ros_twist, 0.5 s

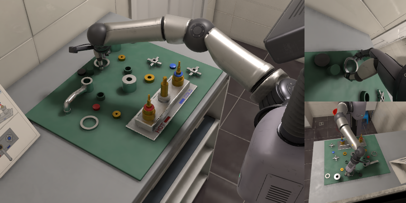R 665 -299 25, 0 0 -100, 42 -91 0, 47, tips 13 10 104, 20 70 105, 5 70 105, -8 34 51. Camera 148 544 815, 26 -66 -71, -93 -37 1

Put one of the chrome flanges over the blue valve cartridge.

twist: {linear: {x: -0.001, y: -0.002, z: 0.035}, angular: {x: 0.00, y: 0.00, z: 0.00}}
gripper: {position: 0.032}
thumb: {thumb_x: 0.000, thumb_y: 0.000, thumb_z: 0.000}
index: {index_x: 0.000, index_y: 0.002, index_z: 0.002}
middle: {middle_x: 0.000, middle_y: 0.000, middle_z: 0.000}
ring: {ring_x: 0.000, ring_y: 0.001, ring_z: -0.004}
